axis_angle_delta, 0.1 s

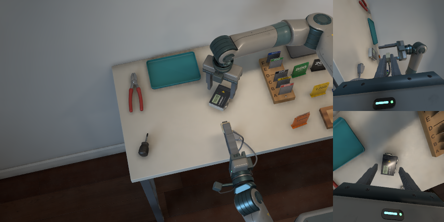R 418 -637 70, 0 0 -100, -78 63 0, 79. L 450 -452 133, 0 -100 -2, 0 -2 100, 14. Camera 665 144 1473, -2 -47 -88, -98 20 -8

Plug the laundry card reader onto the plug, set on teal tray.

right position: 0.0 0.1 -1.5; rotation: 0.10 0.12 -0.99 0.5
left position: 0.0 0.0 0.0; gripper: 0.0
